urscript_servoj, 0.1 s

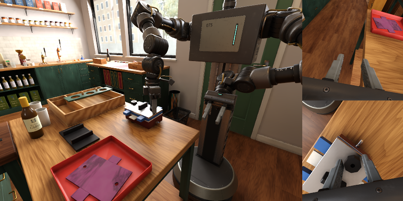R joints 102 7 -132 87 -50 14 -153, 558 -121 92, 0 0 -100, 60 80 0, 40. L joints 68 30 -113 125 -2 -95 -68, 512 138 110, 84 3 -54, 3 -100 0, 38. Torso joints 871. Camera 1011 280 382, -68 -62 -38, -67 74 -2
servoj([1.7786, 0.1177, -2.3100, 1.5139, -0.8653, 0.2408, -2.6653]) # right
rq_move(161) # right
servoj([1.1920, 0.5202, -1.9640, 2.1818, -0.0365, -1.6594, -1.1803]) # left
rq_move(166) # left
set_torso([0.871])

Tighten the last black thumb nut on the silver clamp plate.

servoj([1.7777, 0.1172, -2.3081, 1.5129, -0.8676, 0.2404, -2.6570]) # right
rq_move(254) # right
servoj([1.1927, 0.5208, -1.9649, 2.1825, -0.0372, -1.6593, -1.1788]) # left
